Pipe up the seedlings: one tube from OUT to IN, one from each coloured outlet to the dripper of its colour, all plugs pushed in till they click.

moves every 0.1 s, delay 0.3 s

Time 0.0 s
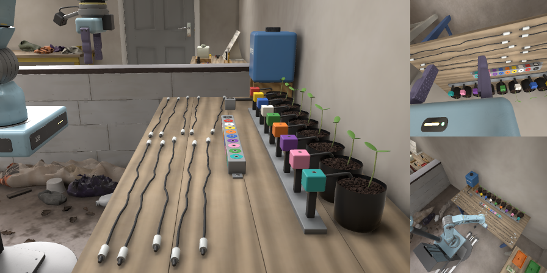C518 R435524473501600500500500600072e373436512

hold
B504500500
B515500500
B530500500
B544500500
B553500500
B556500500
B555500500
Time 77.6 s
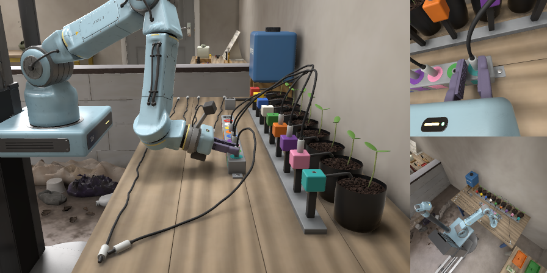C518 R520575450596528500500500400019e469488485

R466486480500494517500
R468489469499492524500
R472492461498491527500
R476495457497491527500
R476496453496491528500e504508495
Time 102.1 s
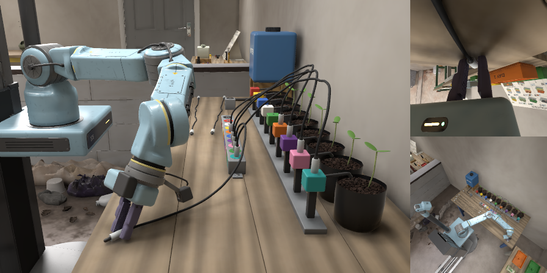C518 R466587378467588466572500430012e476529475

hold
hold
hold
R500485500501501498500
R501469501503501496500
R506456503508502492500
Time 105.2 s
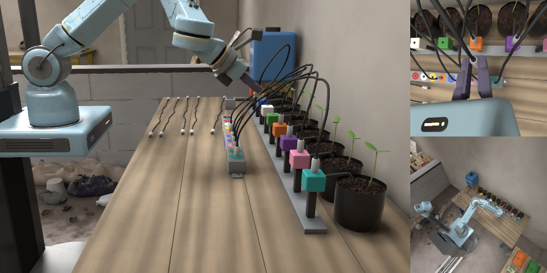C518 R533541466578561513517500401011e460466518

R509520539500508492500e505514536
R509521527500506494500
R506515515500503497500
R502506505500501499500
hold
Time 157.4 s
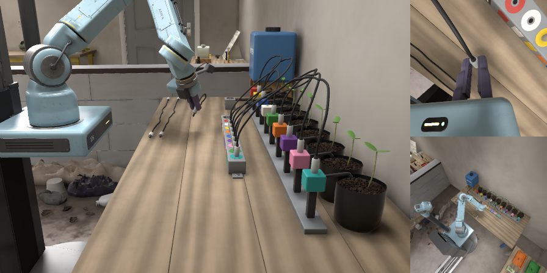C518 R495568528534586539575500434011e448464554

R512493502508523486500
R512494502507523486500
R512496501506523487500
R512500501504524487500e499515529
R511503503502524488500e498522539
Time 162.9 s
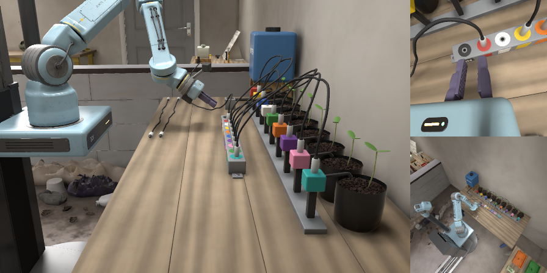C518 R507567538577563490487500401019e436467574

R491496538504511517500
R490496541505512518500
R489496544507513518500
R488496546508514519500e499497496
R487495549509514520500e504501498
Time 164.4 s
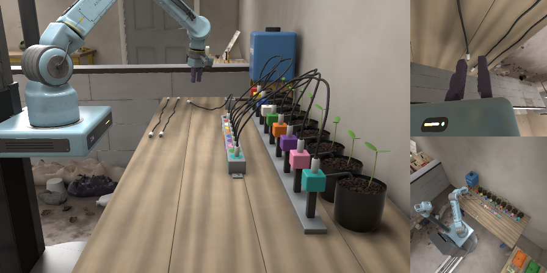C518 R486562613484597519424500435019e434466574

R496518520508507505500
R499510508504503502500
hold
hold
hold
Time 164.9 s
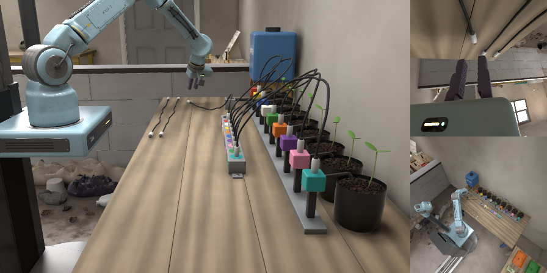C518 R483571627476588540414500448019e442474576

hold
hold
hold
R500501499
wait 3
R498507505500501500500
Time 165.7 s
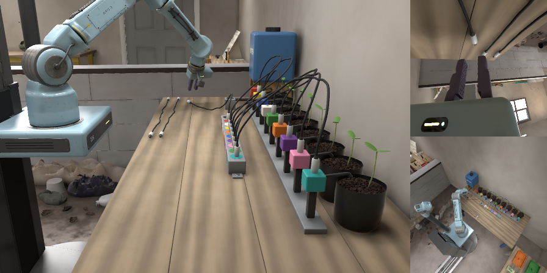C518 R483572627476588540414500448019e442474575

R495515510500503500500
R492524514500504500500e498513514
R492527514500504500500
R494527509500503500500
R498521503
R500513500
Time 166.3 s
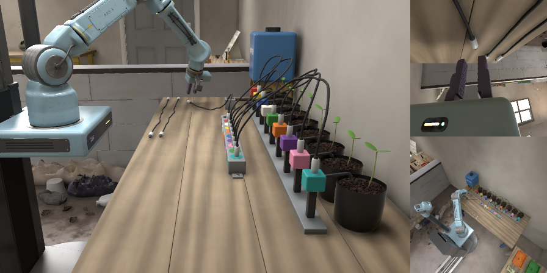C518 R480579631477588541412500452019e442479580

R500507500
hold
hold
R501500500500501500481
hold
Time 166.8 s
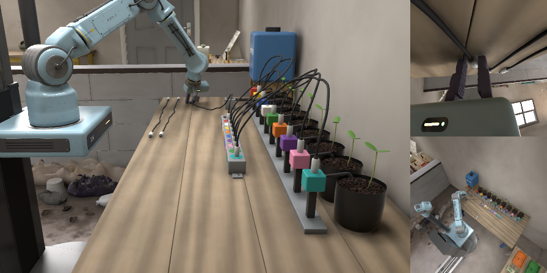C518 R479587633478588542411500454019e444483582

hold
hold
hold
hold
hold
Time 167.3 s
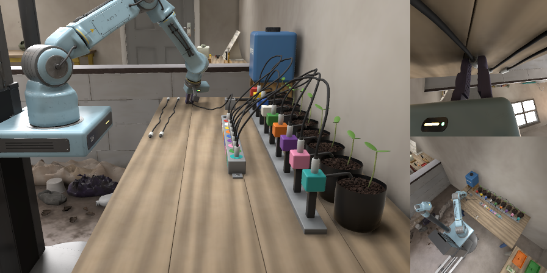C518 R480587633478588542411500455012e444483582

hold
hold
hold
hold
R499500501
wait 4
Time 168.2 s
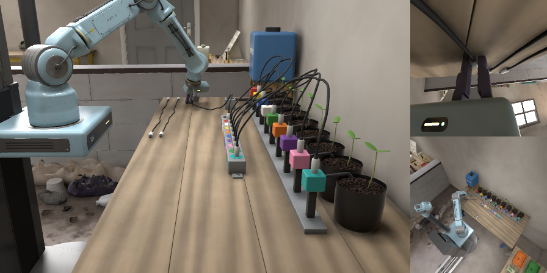C518 R479587633478588542411500455011e444483582

R500485500498498499500
R501469499495496497500
R505459498489491493500e473482509
R511458495483486489500
R520461492480483487500
R530466487480483486500
R538473485481483484500
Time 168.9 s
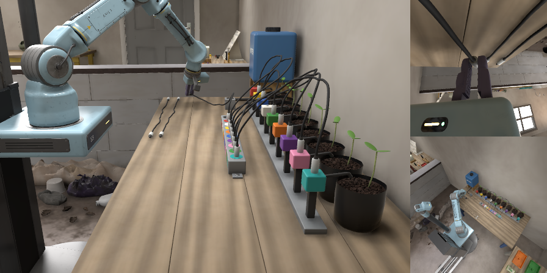C518 R481574632482594529416501446011e434476584

R540478484483483483500
R542479482484483482500e496508509
R542480483485484481500e495507509
R541480483486483480500e495504507
R542481482488483479500e494501504
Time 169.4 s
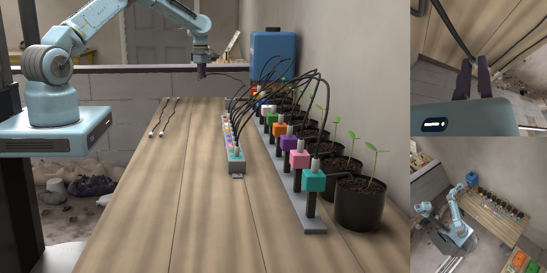C518 R499558625508600494437500423011e430478589

R542480479489483478500
R539482477490483478500
R533486472492484478500
R526491468494485479500
R519498468495486481500
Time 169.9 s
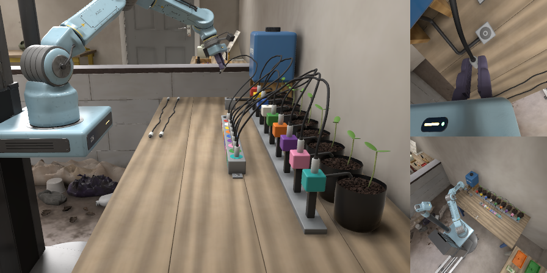C518 R521547615548586481463500407011e427478590

R513507469497487483500
R509512470497488483500
R509515472498489484500
R509518477499490486500
R507514484500494491500
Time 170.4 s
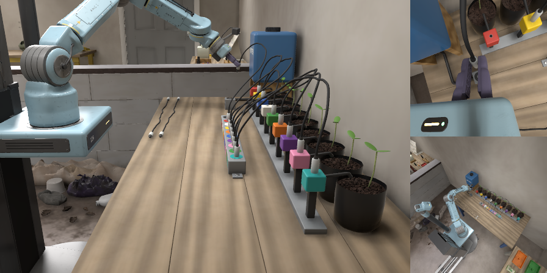C518 R533545599578561491488500401011e421478593

hold
R500500500499499499500
hold
R500501500500500500500
hold
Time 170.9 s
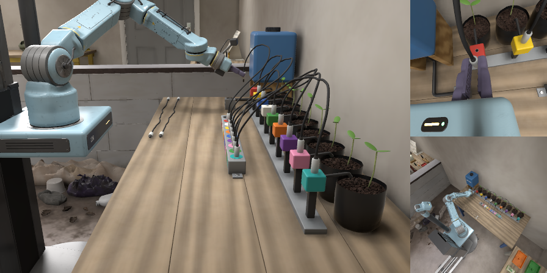C518 R536551590588547500500500400011e421487599

hold
R508501500
R521502500
R528507500
R525511500
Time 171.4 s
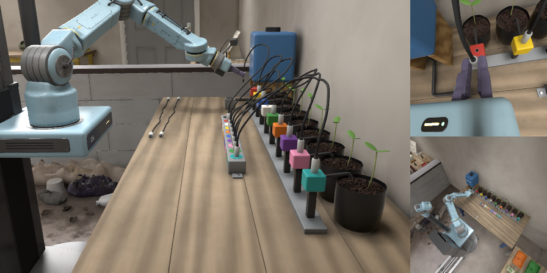C518 R537551591588547500500500400011e422488599

R516511501
R507509500
R501507500
R500508500
R500508500
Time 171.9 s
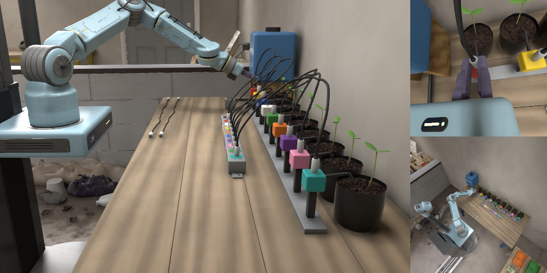C518 R548556591588547500500500400011e432493597

R500511499e503506501
R500511499
R501513499
R501512499
hold
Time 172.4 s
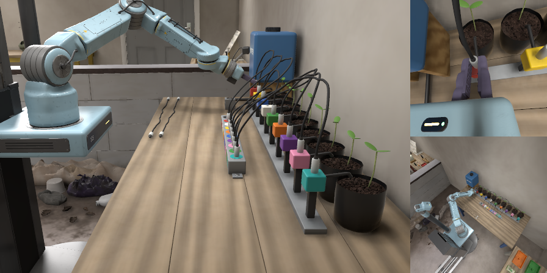C518 R547559591589546500500501400011e432496598

R501510499
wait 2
R501507499
R501502499
R501500499
hold
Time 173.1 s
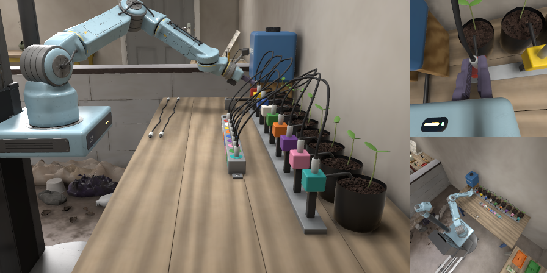C518 R547560591589545500500500400011e432497599

hold
R500500499500500500514
R500500499500500500508
hold
hold
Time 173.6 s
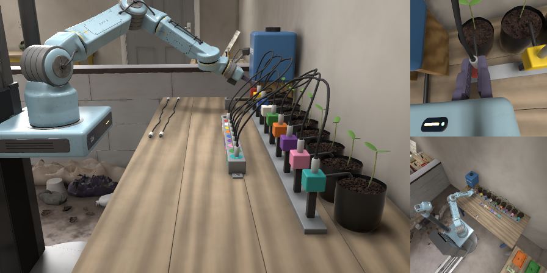C518 R548560591588547500500500400012e432496598

R498498500
R487490499500499500500
R476483497500495500500
R470480493500485501500
R470483487499476502500
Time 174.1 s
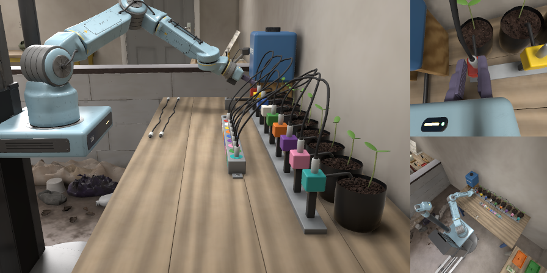C518 R546558591588547501501500400019e431494598

R470486480499472503500
R469490478499472504500
R469491475499472506500
R468492473497472507500
R467494470495472508500
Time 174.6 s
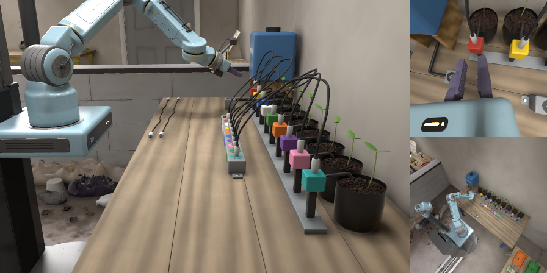C518 R529550582580550534540499408019e430470582

R465497468493472509500
R465500467491474510500
R464504464488475511500
R465507463485477510500
R466510463483479510500e501499498
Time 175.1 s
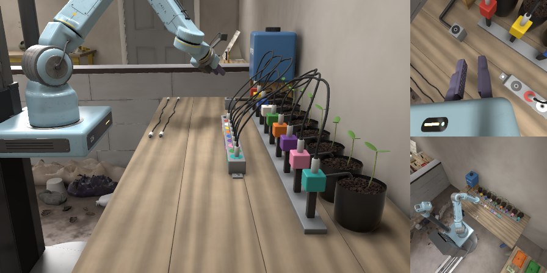C518 R511547566547565560580499439019e435456559

R465511463480481510500e498501507
R466511464478483509500e494503514
R466511464475485507500
R467512465474487506500
R470513467473489506500
